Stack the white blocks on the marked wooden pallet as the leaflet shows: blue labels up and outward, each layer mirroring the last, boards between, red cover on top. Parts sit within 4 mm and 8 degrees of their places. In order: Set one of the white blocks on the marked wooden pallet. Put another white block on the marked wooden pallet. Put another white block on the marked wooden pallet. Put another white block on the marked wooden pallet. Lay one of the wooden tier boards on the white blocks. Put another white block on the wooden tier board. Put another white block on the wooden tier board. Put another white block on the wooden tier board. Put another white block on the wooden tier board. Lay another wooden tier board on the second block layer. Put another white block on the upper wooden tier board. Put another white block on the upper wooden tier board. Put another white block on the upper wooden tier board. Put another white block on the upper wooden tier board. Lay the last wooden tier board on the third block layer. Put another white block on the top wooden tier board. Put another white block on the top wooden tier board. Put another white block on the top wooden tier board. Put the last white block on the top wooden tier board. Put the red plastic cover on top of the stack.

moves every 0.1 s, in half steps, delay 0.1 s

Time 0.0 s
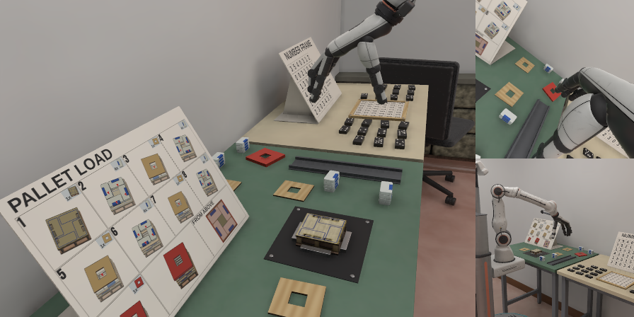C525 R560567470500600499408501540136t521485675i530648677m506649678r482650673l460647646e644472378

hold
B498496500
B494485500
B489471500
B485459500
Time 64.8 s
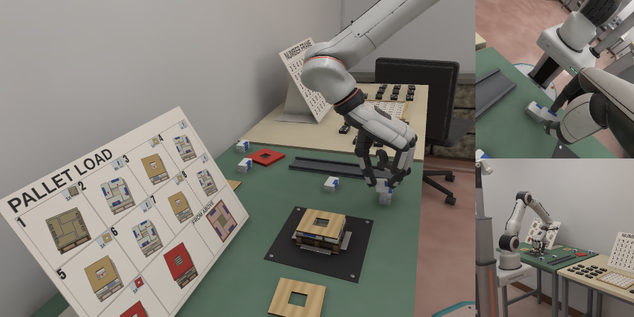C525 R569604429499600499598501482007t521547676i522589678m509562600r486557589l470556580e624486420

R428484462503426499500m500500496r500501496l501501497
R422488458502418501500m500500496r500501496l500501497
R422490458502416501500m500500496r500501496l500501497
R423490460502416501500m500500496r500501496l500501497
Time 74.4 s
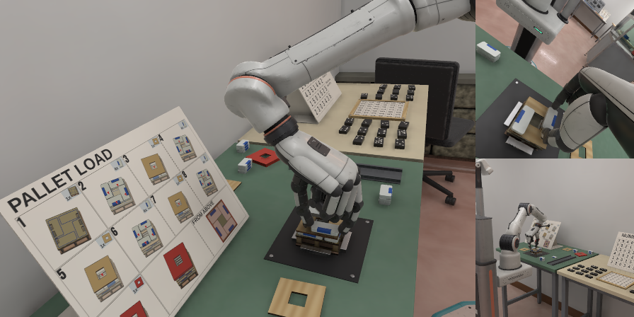C525 R534607395500600500590500457031t520529677i521598679m509564589r486560580l469559572e600509410

R502494501t500499500i500502500
R502486501t500498500i500502500
R504476501t500497500i500503500m500500501r500500501l500500501
R505470504t500492500i500510500m500499507r500497504l500498505
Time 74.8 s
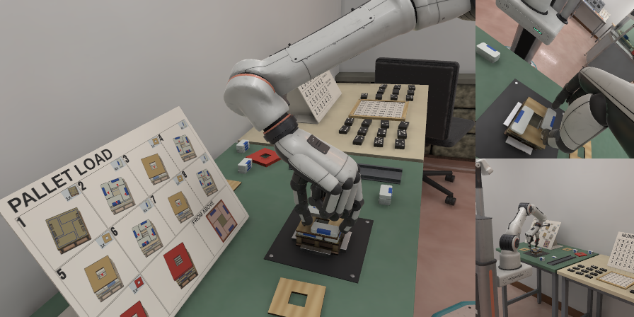C525 R534603395500600499590500457035t520527677i521601679m509564589r486560580l469559573e600508410

R512470508t501491500i500512500m500499508r500497509l500498504
R526476522t501495500m500500508r500499506l501497508
R546484539t501499500m500500508r500499504l501500505
R566496559500498500500m500499507r500500503l500500504
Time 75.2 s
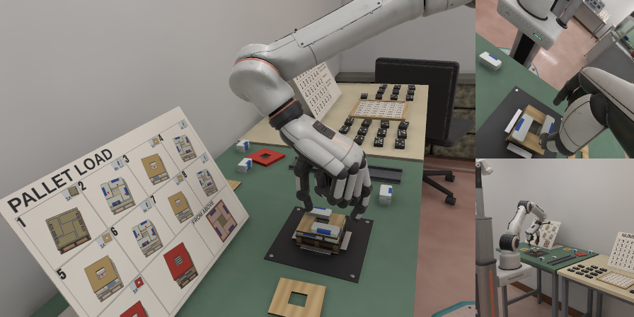C525 R541599401499600499590501457046t521520677i521612679m509563601r486557588l469556581e605502412

R583504571500496500500m500498506l500500502
R593510579501496498500r500500503l501499503
R593514581r500500503l501499503
R593518581501496496500r500500503
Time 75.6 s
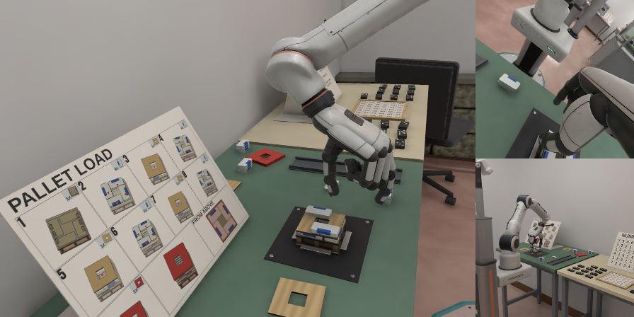C525 R557602416498600499591501459045t521521677i521612679m509561605r486557591l470556584e618490418

R588518575r500500503
R574518562501498498500
R558516548501498498500
R538516532
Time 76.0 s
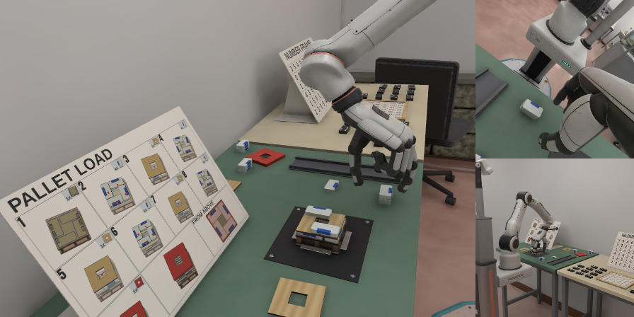C525 R573606430498600498592501461045t521521677i521612679m509561605r486557594l470556585e627485423

R521512518503498497500
R510506508
R506502502
hold
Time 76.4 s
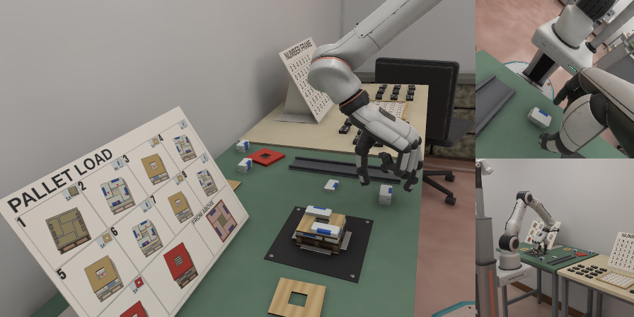C525 R576608433499600500592501462045t521521677i521612679m509561605r486557594l470556585e627485423

hold
R501504503t500503500i500497499
R501512503501502498500t500506500i500494499
R501516503i500494500
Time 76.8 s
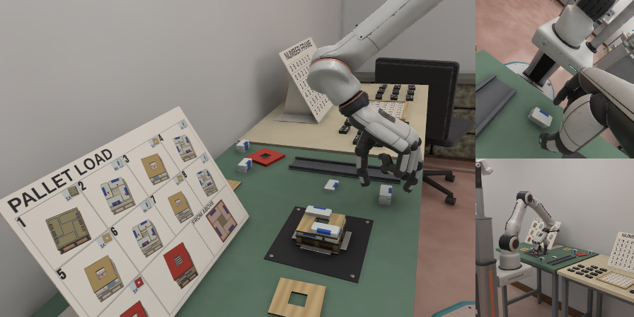C525 R576609433500600500592500461041t522523677i521609678m509561605r486557594l470556585e626486424

R502514501t500505500i500496500
R502512501t500504500i500496500
R502510501t500504500i500495500
R502508501t500504500
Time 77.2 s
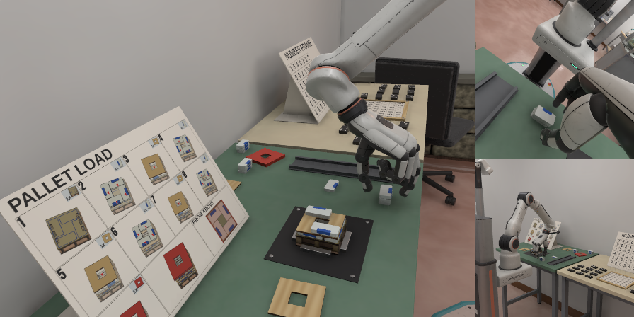C525 R576612433501600500592499461032t522529677i521604678m509561605r486557594l470556585e624487424

R504506499t500504500i500496500
Rt500504500i500495500
Rt500504500i500495500
Rt500504500i500495500
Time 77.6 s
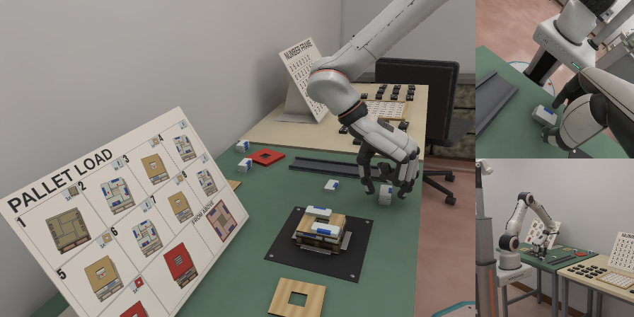C525 R576613433501600500592500461024t521534677i522598678m509561605r486557594l470556585e624487424

Rt500504500i500495500
Rt500504500i500495500
Rt500504500i500495500
Rt500504500i500495500
